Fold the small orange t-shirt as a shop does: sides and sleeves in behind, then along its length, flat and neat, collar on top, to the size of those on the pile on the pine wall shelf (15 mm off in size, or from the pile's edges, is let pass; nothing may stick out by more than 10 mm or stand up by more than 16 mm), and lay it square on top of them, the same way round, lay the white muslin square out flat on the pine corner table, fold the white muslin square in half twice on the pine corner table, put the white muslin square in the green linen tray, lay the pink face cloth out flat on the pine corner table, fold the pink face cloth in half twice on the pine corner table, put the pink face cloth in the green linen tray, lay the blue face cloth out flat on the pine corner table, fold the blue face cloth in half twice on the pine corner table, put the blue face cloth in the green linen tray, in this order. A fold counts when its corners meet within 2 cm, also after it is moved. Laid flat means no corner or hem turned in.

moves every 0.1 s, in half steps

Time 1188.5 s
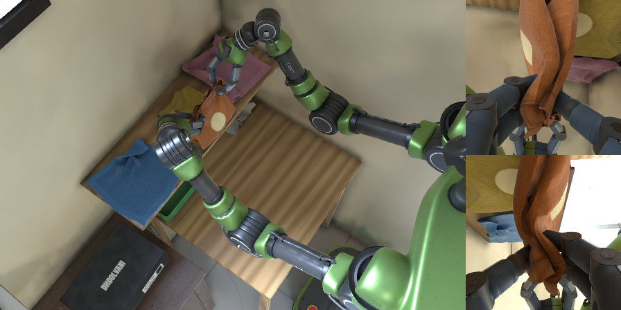C564 R473799452463571440584499446000t500490645i512506647m488510648e558821440 L456799426540568561416501554001t500511645i512492648m488493647e496826349

R477514514496500495500 L477514514496498495500
R477516514496500495500 L477516514496500495500
R479516513 L479516513
R486512509499502496500 L484512510499500496500
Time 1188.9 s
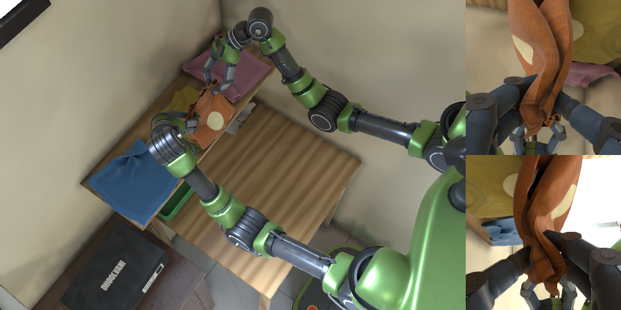C564 R469802454465571439584496446000t500490645i512506647m488510648e557818441 L452802429542568560416504554001t500511645i512492648m488493647e495824350

R493506504
hold
hold
hold
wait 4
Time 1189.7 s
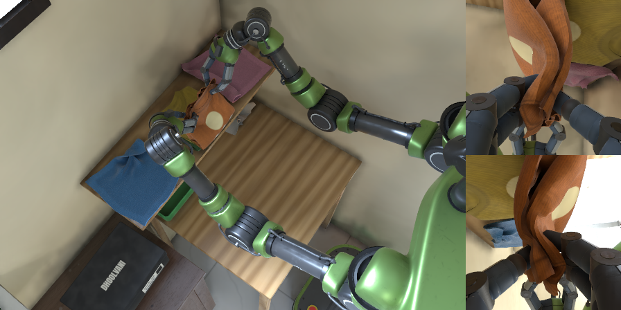C564 R468803455465571439584495446000t500490645i512506647m488510648e557818441 L451803429542568560416505554001t500511645i512492648m488493647e494823350

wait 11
R502498499 L502498499
R493504504497500499500 L493504504497500499500
R485512511497500497500 L484512510497500497500
R478518516496500495500 L477518514
R474522517 L474522515496500495500
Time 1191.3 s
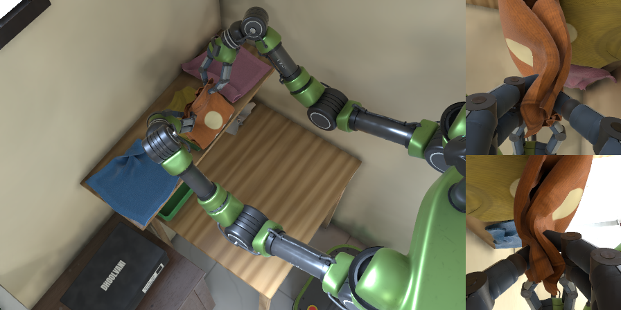C564 R466804456466571438584493446000t500490645i512506647m488510648e556816442 L449804430543568559416507554001t500510645i512492648m488493647e494821350

R472522518496500495500 L472522516
R472522516t500531481 L472522516496500495500
R474524517498500494500 L474524515
R476524517499500496500 L474526515499500496500
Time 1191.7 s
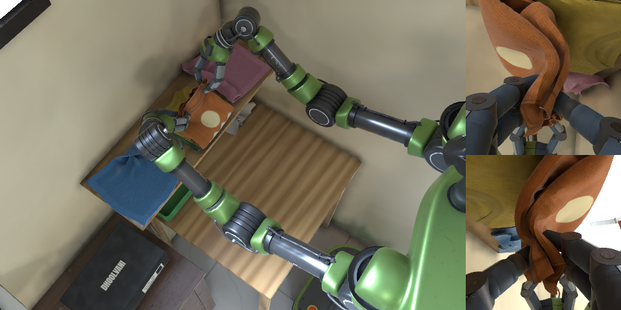C564 R461808459468570437584490446000t500490645i512506647m488510648e555811442 L445808433545568557416510554001t500510645i512492648m488493647e493818351

R476526517499500496500 L476526517499498496500
R475528515497500497500 L476528517499498496500
R477528514 L475530515497498497500
R477530514499500496500 L477530514497500497500
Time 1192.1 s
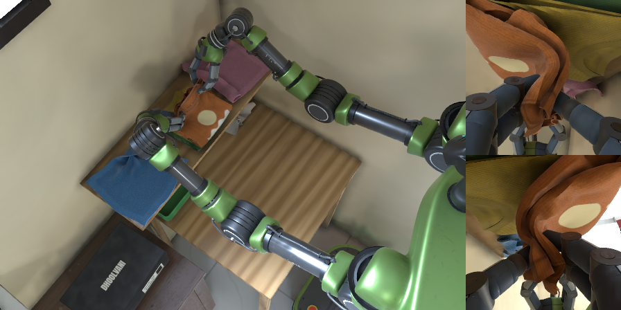C564 R457813462470570435584487447000t500490645i512506647m488510648e554807443 L440813436547568557416512554001t500510645i512492648m488493647e492815352

R479528513 L479528513
R481530513499502498500 L480528511499500498500
R483528512499502498500 L482528510
R485530511 L482528510499498498500
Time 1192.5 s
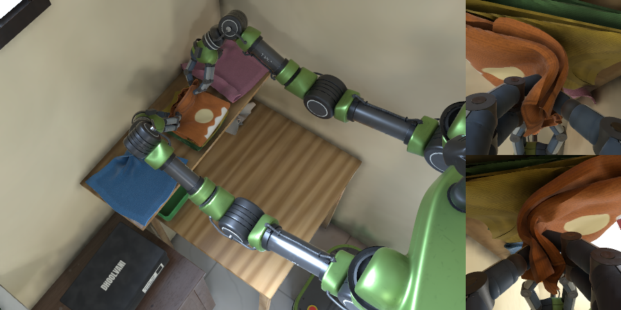C564 R453817464470570435583486447000t500490645i512506647m488510648e553802444 L437817438548567556417514554001t500510645i512492648m488493647e491812352

R485528511499500498500 L482528510
R486528509499500498500 L484528510
L489520506499500498500
R498510501
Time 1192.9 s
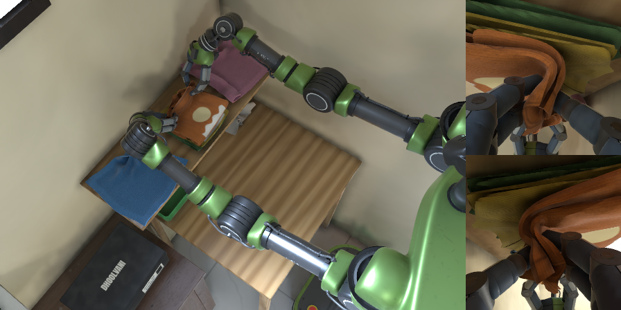C564 R450822466471570434583484447000t500490645i512506647m488510648e552793444 L434822440548567556417515553001t500510645i512492648m488493647e490809353

L500502500500500500500
hold
hold
hold
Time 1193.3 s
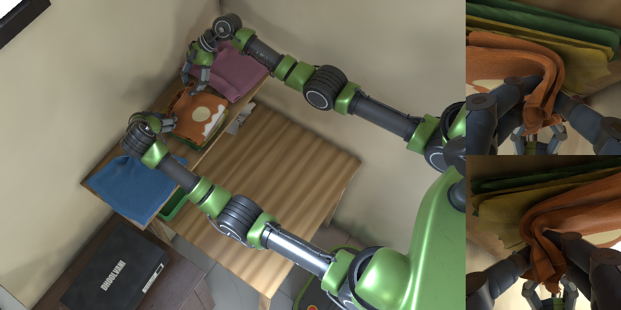C564 R449822467471570435583485447000t500490645i512506647m488510648e552792444 L433822441548567556417515553001t500510645i512492648m488493647e490808353

hold
hold
L505498496
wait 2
L505498496
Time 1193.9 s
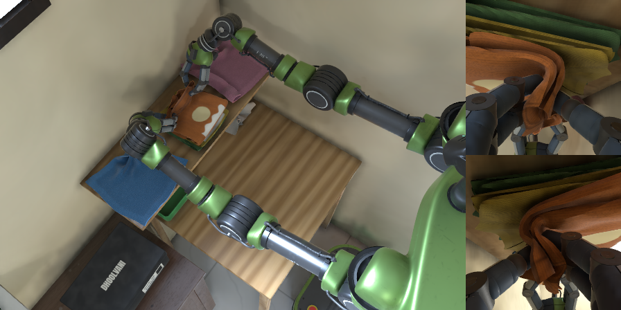C564 R449822467471570435583485447000t500490645i512506647m488510648e552792444 L434822440548567556417515553001t500510645i512492648m488493647e490809353

hold
hold
L503498497
hold
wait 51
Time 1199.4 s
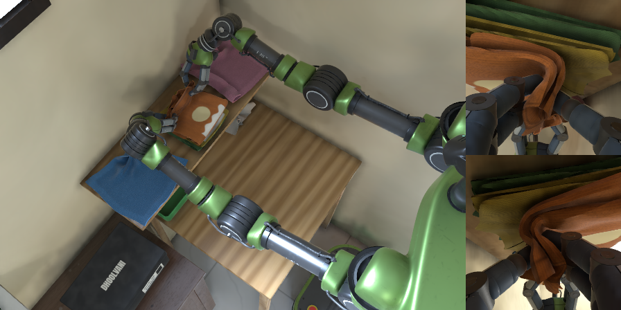C564 R449822467471570435583485447000t500490645i512506647m488510648e552792444 L434822440548567556417515553001t500510645i512492648m488493647e490809353

R510498492 L505498496
R514498491500502500500 L507498496500502500500
R515500489 L508498493
R517500488500504500500 L510498492500504500500
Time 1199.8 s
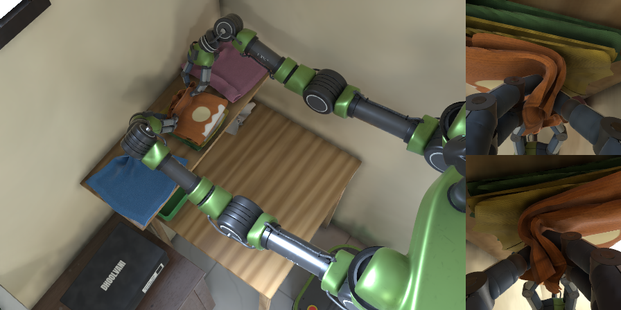C564 R450822466471570435583485446000t500490645i512506647m488510648e552796444 L434822440549567556417515554001t500510645i512492648m488493647e490809352

R517498488 L512498492
R517500488 L512498492
R515498489500502500500 L510498492500502500500
R515498489 L510498492500504500500
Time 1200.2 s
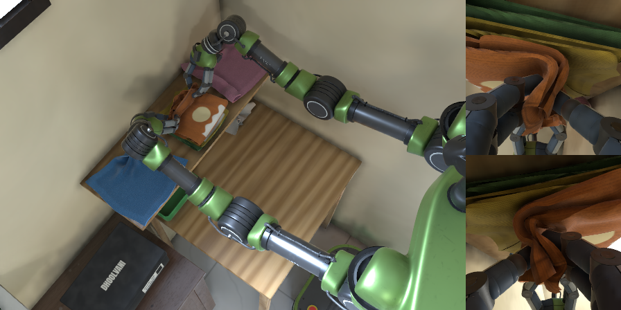C564 R452822465469570436582485445000t500490645i512506647m488510648e553803443 L435822439549567555418515555001t500510645i512492648m488493647e490811352

R512500492500502500500
hold
hold
L503500497
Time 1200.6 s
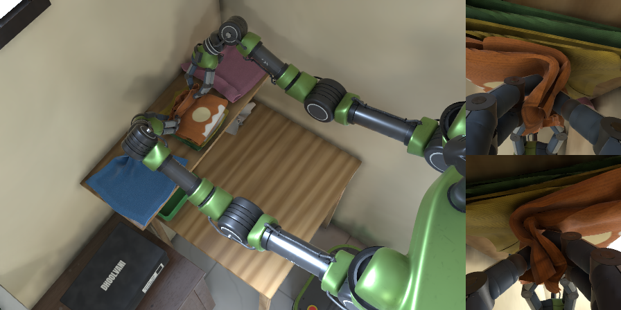C564 R453823464469570436581485444000t500491645i512506647m488510648e553806443 L436822439550567554419515556001t500510645i512492648m488493647e490811352

hold
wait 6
R500496500t500526485i500479488m500476487 L500498500501498502500t500474485i500525486m500522488
R495496504501498502500t500507494i500497495m500494494 L497496503t500492495i500506494m500504495
R492494507501498504500t500487500i500516499m500513498 L495496504501498504500t500512500i500486498m500485499
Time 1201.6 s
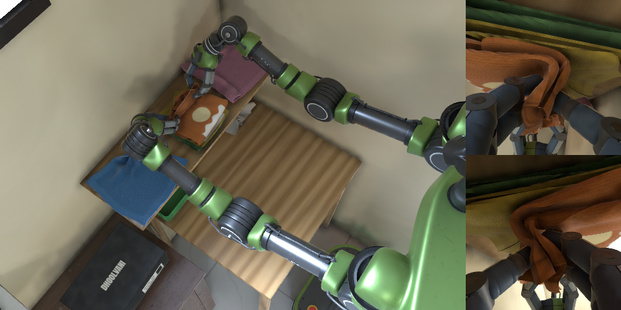C564 R452822464469570436582485444001t500490644i512507647m488510648e553805443 L435822439550567555418515556001t500510645i512492648m488492648e490811352

R492496507t500480501i500521500m500518499 L493494504503498503500t500519501i500480498m500480499
R490494508504498505500t500478502i500523500m500520499 L491494505503498503500t500522502i500478499m500479500
R492494507504498505500t500486501i500514500m500513500 L492492507504498505500t500514501i500486500m500487500
R490492508504498507500t500496500i500505500m500505500 L492492507504498505500t500504500i500495500m500496500
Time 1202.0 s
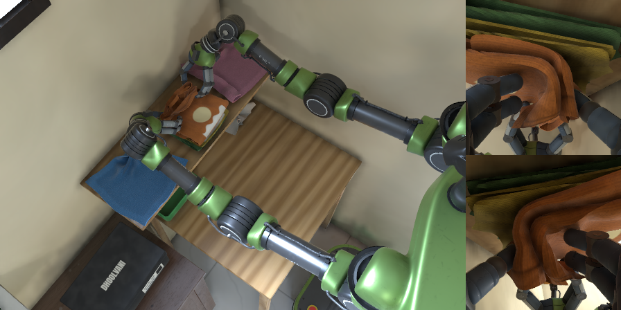C564 R450822466468570436583487445041t500470645i512528646m488528646e553800444 L434822440548568556418513555041t500530645i512472646m488472647e490809352

R492492507504500507500m500500501 L490494508504498507500
R492494507505500509500t500505499i500497500m500497500 L489494506505498509500t500496499i500502500m500503500
R492494507505500509500t500510498i500492499m500492499 L489494506505500509500t500492498i500505499m500506499
R492494507505500509500t500515496i500488497m500488497 L489494506505500509500t500500501i500499500m500500501
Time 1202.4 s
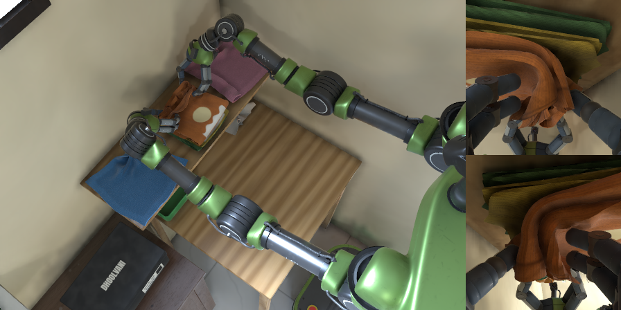C564 R448821468466570438583492445037t500473644i512527646m488527646e552798444 L431821442545568558417508555037t500527645i512472646m488473646e490809353

R492494507507500508500t500498501i500501500m500501500 L489494506505500509500t500497500i500502500m500503500
R494494506507500508500t500493502i500505501 L491494503505500509500t500495499i500505499m500505499
R495494504505500509500 L491494503507500508500t500495499i500504500m500504499
R497494503505500509500 L492494501507500508500t500498500
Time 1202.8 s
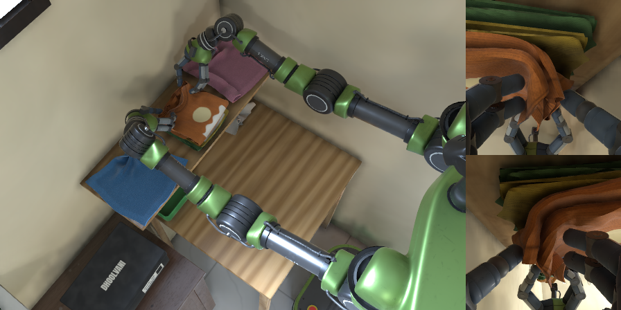C564 R446821469463571440584497445037t500472645i512527646m488526646e552796444 L429821443542568560417503555028t500523644i512476645m488477646e489808353

R498494505505500509500 L492496501t500507501i500496501m500495501
R499496504504500507500 L494496500504500507500
R499496504504502507500 L494494500504500507500m500495501
hold
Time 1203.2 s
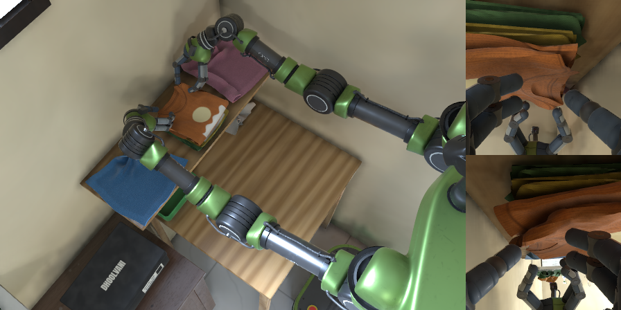C564 R445820471460571442584502445040t500471645i512528646m488527646e552797444 L427820443539568562417498555038t500529645i512473646m488473647e489808352

hold
L502498499
hold
hold
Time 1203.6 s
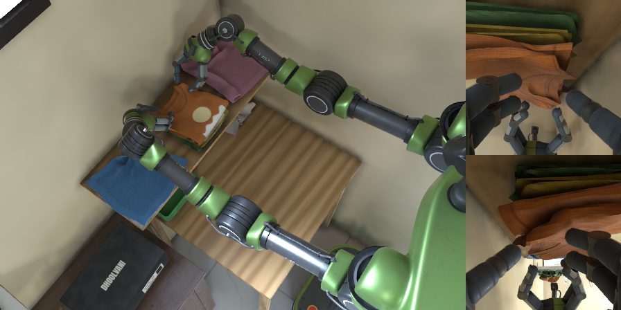C564 R444820471459571443583504445040t500471645i512528646m488528646e552798444 L427820443538568562417497555039t500529645i512472646m488473647e489808352

R505498496
hold
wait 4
R511490494503500501500 L508490493499500504500
R517480494505500502500 L511482488500500506500
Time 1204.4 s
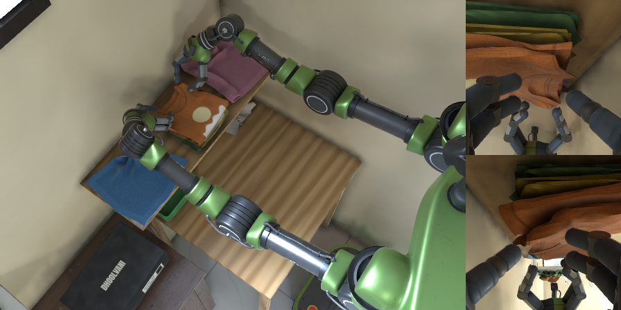C564 R444820471459571443583504445040t500471645i512528646m488528646e552798444 L427820443538568562417496555040t500529645i512472646m488473647e489808352

R521474493508500504500 L514474485499500511500
R523470492508500506500 L516470484499500511500
R524472490508500506500 L518470483499498511500
R526472489508500506500 L521472480499498511500
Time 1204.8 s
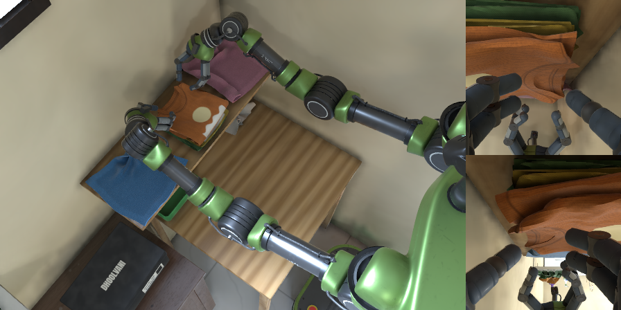C564 R447816470457572446583508445040t500471645i512528646m488528646e554805443 L429816441534571562417492555040t500529645i512472646m488473647e490812352

R530474488510500505500 L525474479500498513500
R533476485510500505500 L528474476500500513500
R536476481513500506500 L530476475501500515500
R539478478513500506500 L533478474501500515500
